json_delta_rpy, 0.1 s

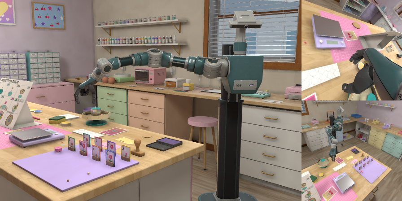R 138 -885 172, 0 -1 -100, -1 -100 1, 66, tips 15 6 124, 24 87 125, 7 87 126, -10 41 65, -21 39 59. Base. Camera 1851 -595 459, -99 4 -16, 4 100 0

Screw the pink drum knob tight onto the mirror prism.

{"arm": {"position": {"x": 2.0, "y": 0.7, "z": 0.4}}}
